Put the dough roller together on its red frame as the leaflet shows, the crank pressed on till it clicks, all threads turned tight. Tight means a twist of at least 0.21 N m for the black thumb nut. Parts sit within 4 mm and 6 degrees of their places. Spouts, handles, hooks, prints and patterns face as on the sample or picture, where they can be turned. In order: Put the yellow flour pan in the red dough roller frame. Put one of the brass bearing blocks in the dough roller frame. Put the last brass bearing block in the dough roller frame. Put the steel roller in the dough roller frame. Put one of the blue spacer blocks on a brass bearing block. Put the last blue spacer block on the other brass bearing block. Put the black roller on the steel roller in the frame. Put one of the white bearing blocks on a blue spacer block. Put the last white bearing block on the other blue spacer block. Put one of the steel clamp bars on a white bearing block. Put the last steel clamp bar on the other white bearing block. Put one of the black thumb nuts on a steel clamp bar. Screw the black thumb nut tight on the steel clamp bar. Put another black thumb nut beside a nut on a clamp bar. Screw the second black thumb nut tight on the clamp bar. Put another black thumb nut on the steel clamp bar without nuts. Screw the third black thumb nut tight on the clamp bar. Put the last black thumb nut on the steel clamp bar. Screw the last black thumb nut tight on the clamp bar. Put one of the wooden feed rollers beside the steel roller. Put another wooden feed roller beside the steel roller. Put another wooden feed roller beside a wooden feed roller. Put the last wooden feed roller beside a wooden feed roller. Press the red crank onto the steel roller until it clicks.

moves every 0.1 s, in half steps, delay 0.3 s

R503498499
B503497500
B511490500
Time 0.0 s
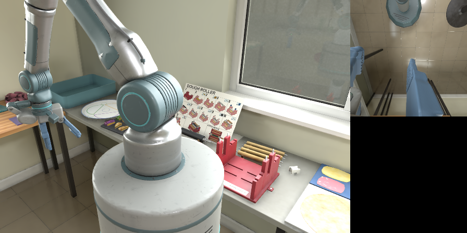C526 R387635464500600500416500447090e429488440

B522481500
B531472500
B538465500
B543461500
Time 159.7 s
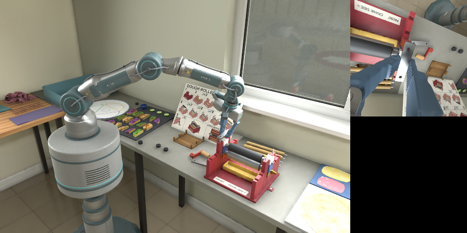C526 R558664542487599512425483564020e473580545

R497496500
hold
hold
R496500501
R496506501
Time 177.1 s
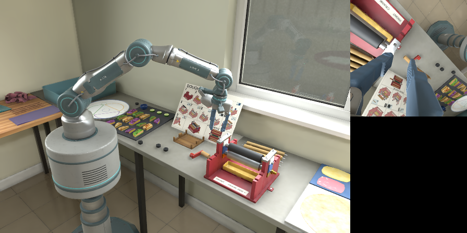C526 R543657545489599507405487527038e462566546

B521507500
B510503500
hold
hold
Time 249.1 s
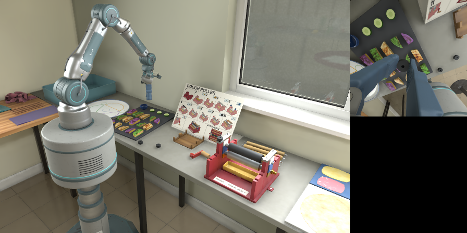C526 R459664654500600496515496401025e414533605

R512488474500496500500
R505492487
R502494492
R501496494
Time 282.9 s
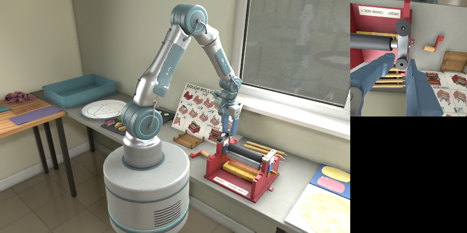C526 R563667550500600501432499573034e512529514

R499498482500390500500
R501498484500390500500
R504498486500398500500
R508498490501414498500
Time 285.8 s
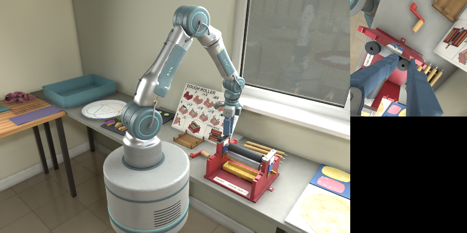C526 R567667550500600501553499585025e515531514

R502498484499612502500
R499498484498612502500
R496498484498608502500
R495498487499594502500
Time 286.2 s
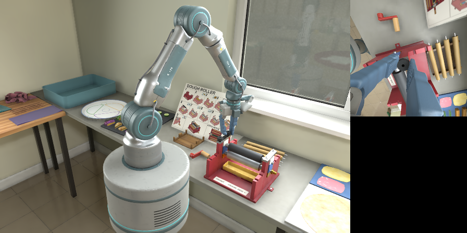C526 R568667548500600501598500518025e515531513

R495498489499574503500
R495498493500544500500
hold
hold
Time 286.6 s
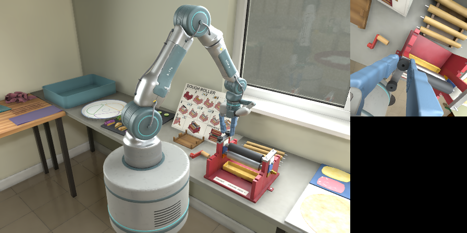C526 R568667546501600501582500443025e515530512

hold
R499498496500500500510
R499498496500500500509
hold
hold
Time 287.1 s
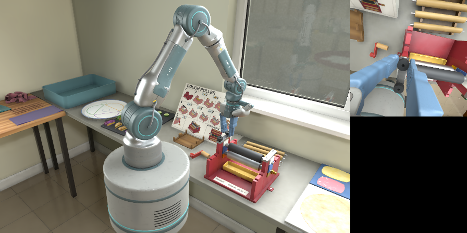C526 R568667545501600501570500428025e515530512

R501496499500482500500
R507496501500450500500
R510498505500420500500
R507498510500398500500
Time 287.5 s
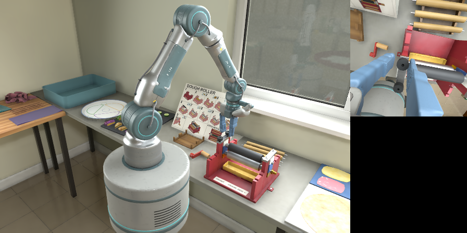C526 R568667545501600501570500428034e515530512

R503498514500386500500
R498498515500382500500
R494498514502382500500
R491498515502382500500
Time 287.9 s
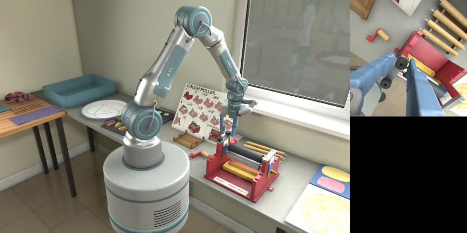C526 R570667546500600500597500475034e516531513

R488498512500382500500
R486498509501382498500
R484498506502382499500
R483496502500382500500
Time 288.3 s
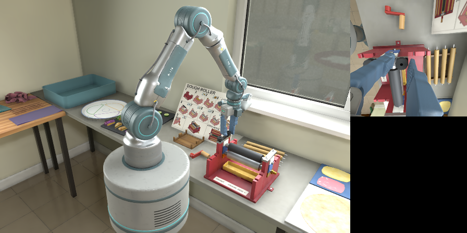C526 R569667550500600501580500560034e516531514

R483498498500382500500
R482498495502382500500
R483496491502382500500
R486496487500382500500
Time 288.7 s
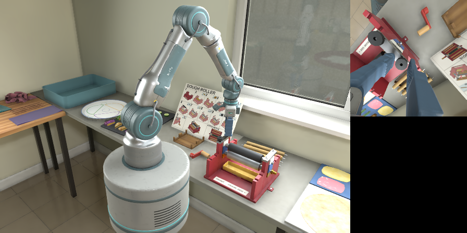C526 R566667552500600500504500600034e514530515

R489498484500382500500
R491500481500382500500
R494498480500382500500
R499498482500382500500
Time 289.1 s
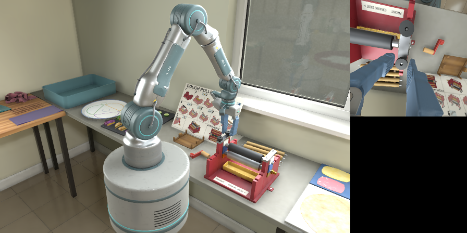C526 R562667550500600501424500566034e512529514

R503498482500382500500
R505498483500382500500
R509496484501382498500
R511498488501382498500
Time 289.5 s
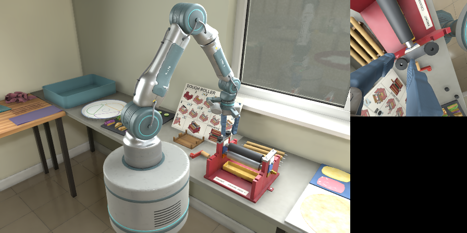C526 R561667546500600501402500482034e511528512

R513498494500392500500
R512498498500408500500
R509498501499436498481
R502498500500470498500
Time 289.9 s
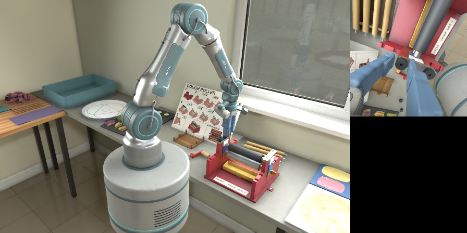C526 R563667544500600501442501418034e512528511

hold
hold
hold
hold
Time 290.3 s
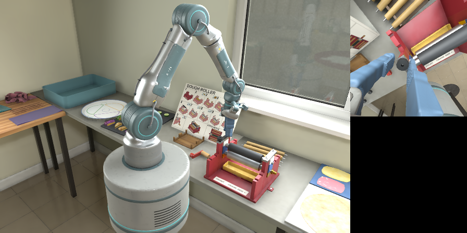C526 R566667544500600501499501400032e513529511

hold
hold
R494498496502532500500
R490498500500566500500
R488498501500590502500
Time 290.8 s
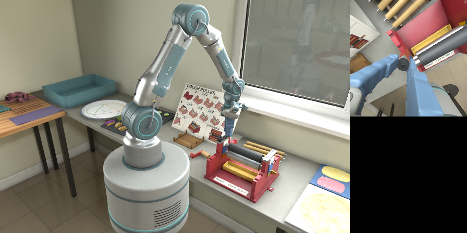C526 R566667544500600500499500400025e513529511

R488498503500606502500
R487498506500614500500
R490498507500614500500
R492498509502612501500
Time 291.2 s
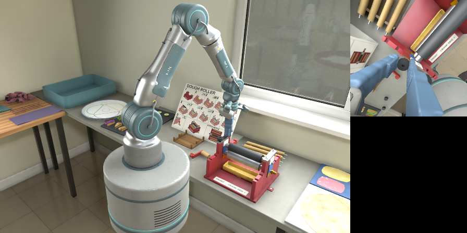C526 R564667544500600500459500409025e513529512

R494498511502612501500
R498498512502612501500
R501498512502614500500
R504498512500614500500
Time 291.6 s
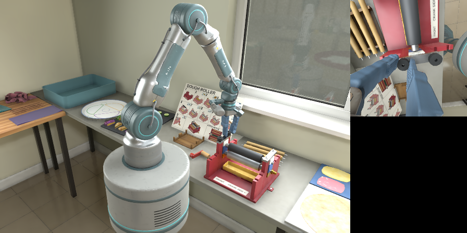C526 R562667546500600500404500471025e512529512

R506498511500612500500
R510498508500612500500
R511498506500612500500
R512498503500612500500
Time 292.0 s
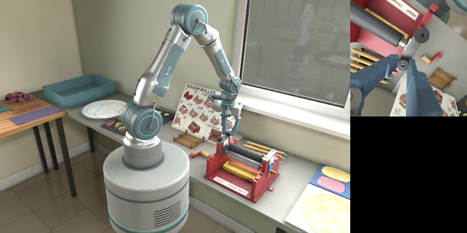C526 R563667549500600500416500554025e512529514

R513498501500612500500
R512498498500614500500
R512498495500614500500
R511498493500612500500
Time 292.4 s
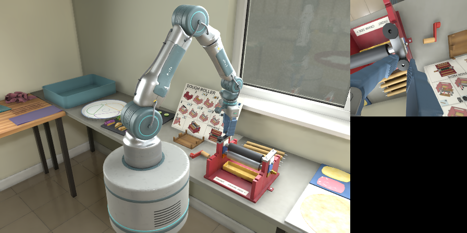C526 R565667550500600500484499599025e514530515

R511498490500610500500
R507498489500596500500
R505498491500580500500
R502498492500560500500
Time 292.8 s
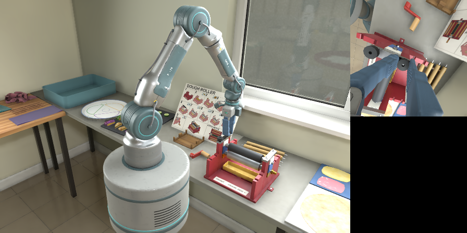C526 R567667550500600501564499577025e515531514

R501498492498544499500
R500498494498538499500
R501498494500534502500
R501498494500522502500
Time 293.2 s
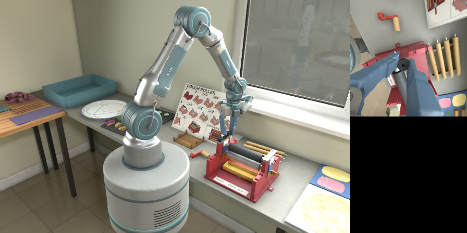C526 R568667548500600501597499526025e515531513

hold
hold
R500498496500518500500
R500498494500534500500
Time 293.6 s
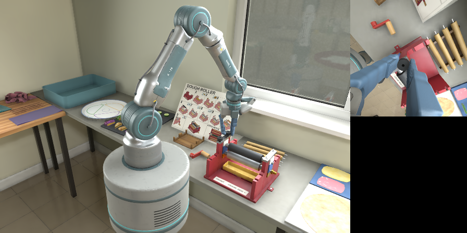C526 R569667547500600501600500503025e515531513

R500498492500540500500
R499498492500540500500
R499498494498526500500
hold
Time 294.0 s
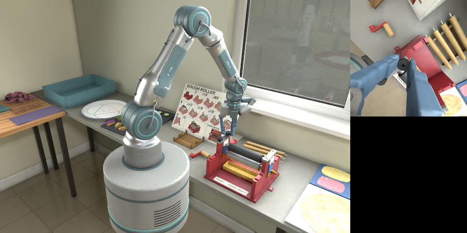C526 R569667547500600501599500490025e515531513

R499498496500504500500
hold
hold
R501498496501502502510
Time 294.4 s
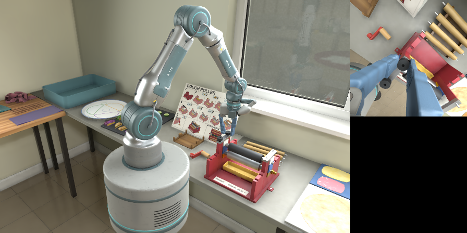C526 R568667547500600500596500472025e515530513

R503498495501502502509
hold
hold
hold
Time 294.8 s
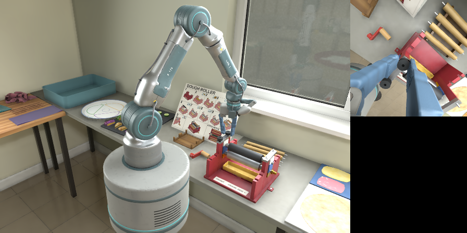C526 R568667547500600501596500472025e515530513

hold
hold
hold
R499490498
R498478499
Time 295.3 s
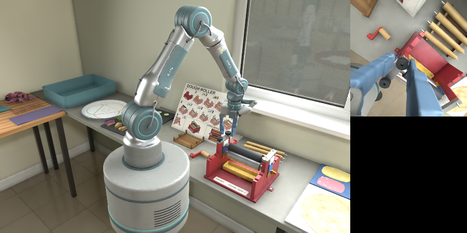C526 R569667546500600501596501471034e516531513

R494462500499498498500
R487450504499496498500
R470448513500492500500
R454456521500486500504
R437480529502480499500
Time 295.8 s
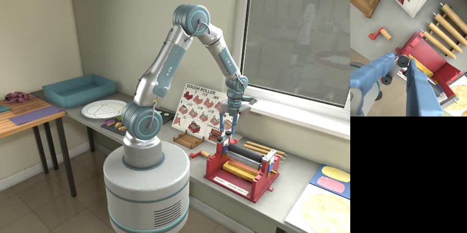C526 R569663546500600501596500471034e513529511

R424506536502476500500
R418526538502474500500
R417536540502474500500
R415542540502474500500
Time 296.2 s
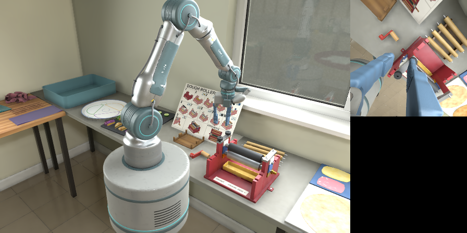C526 R559655551501600501598499481038e503524509

R416544540502474498500
R416544537502474498500
R414542537502474500500
R415542540500474500500
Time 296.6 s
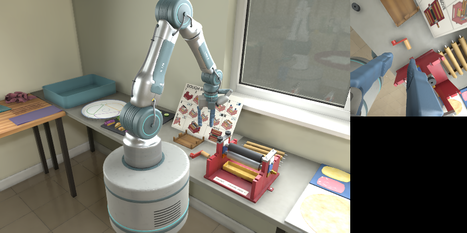C526 R541662560502600502600498501038e498524515

R417542540502474498500
R415544538502474498500
R416544538502474500500
R417542539502472501500
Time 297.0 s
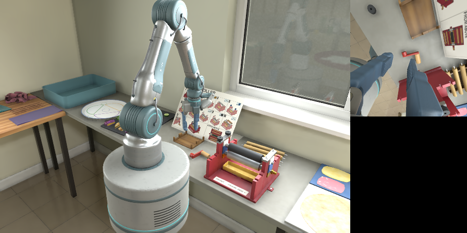C526 R523672569503600502598496521038e494526525

R417542540503472499500
R416544540501474498500
R416546539500476500500
R426550535502478501500
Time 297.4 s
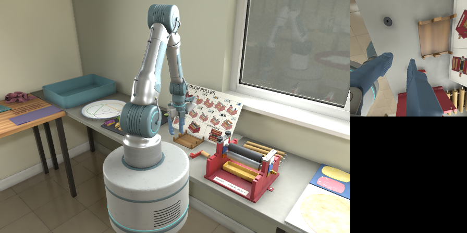C526 R504682578504600503592495540038e488531537

R437552530503480499500
R454548522501484498500
R468540514500490500500
R485528504
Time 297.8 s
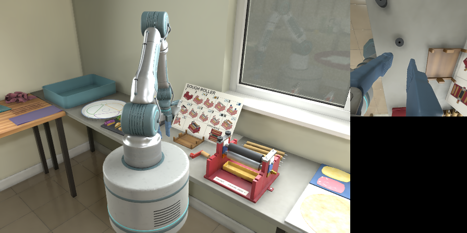C526 R488691585505600503584494555038e479539550

R496514499502498501500
R500504500
R498502499
hold
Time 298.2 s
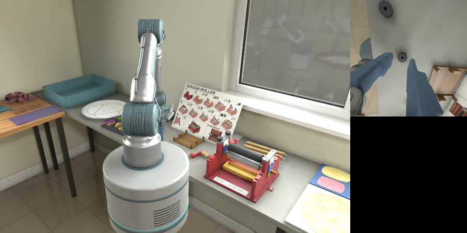C526 R479702590506600504578493563038e474547558

R500498497
hold
hold
R500504497
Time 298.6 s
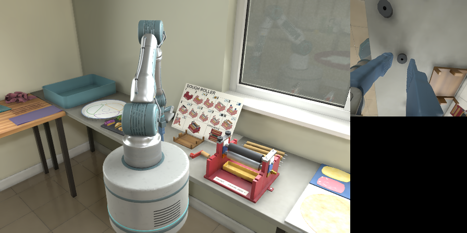C526 R479703590505600504577493563038e474548559

R500510497
R498516496500502500500
R497520498
R497524498
R500524497
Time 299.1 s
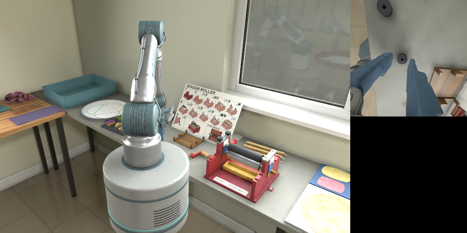C526 R479704590505600504577493563038e474549560

R500516497
R500508497503502500477
hold
R498498496500500500500
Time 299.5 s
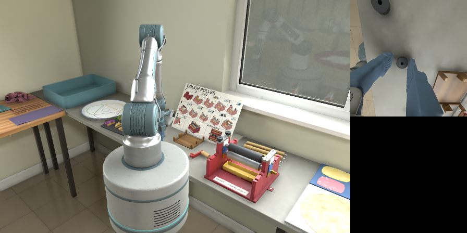C526 R479710590505600504578493563038e474553564

hold
R498500496
hold
hold
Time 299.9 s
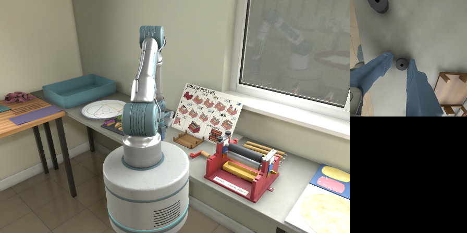C526 R479711590505600505578493562038e474554564

hold
hold
R498490496500498500490
R498480496500494500500
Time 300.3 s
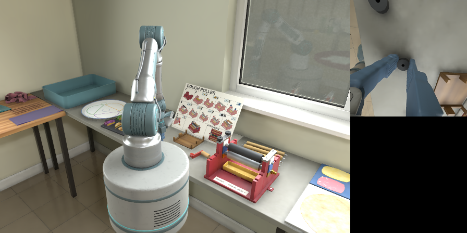C526 R479711590505600505578493562025e474554564

R502458494498486499500
R505440491498474499500
R510420488497458500500
R517408483496444499500
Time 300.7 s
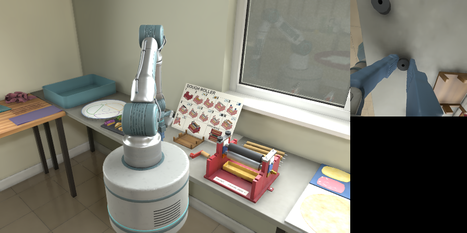C526 R479709590505600505577493564025e474552563

R526404475496434498500
R535408467494428499500
R548418458493426499500
R555428450493426498500
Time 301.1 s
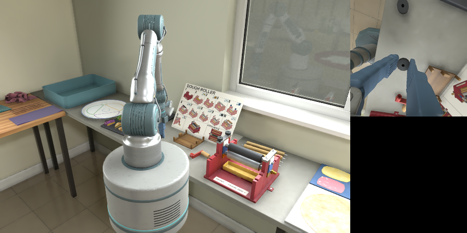C526 R481693588505600504555494584025e475540551

R563442444496428499500
R570452437496430498500
R577462435496432498500
R579470432495434497500
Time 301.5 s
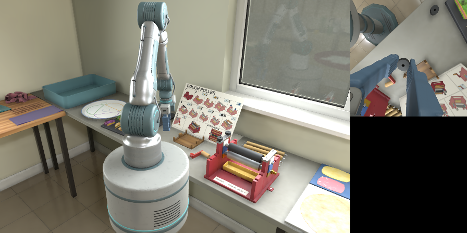C526 R491675580503600503503497600025e479527532

R580476429494438498500
R582480430496440498500
R582482430496440499500
R581482430494440498500
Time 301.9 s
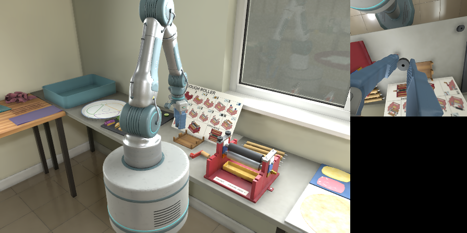C526 R507667566503600503454499589025e484521518

R582482429496440498500
R581482428496440498500
R584482429496440498500
R583482429495440498500
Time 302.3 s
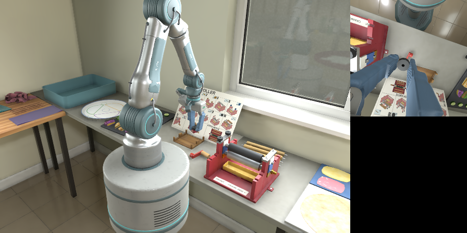C526 R525663552502600502420500560025e489520509

R583482429496442499500
R583482430496442499500
R583482430496440500500
R582482431496440500500
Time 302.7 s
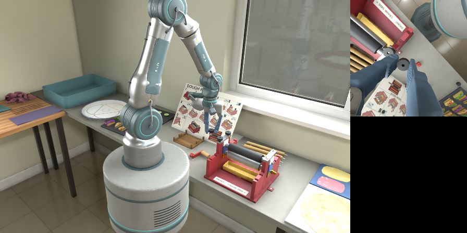C526 R542659537501600501402501519025e494519502

R583484429496440499500
R583484429496440499500
R581486429496438500500
R582490430497436501500
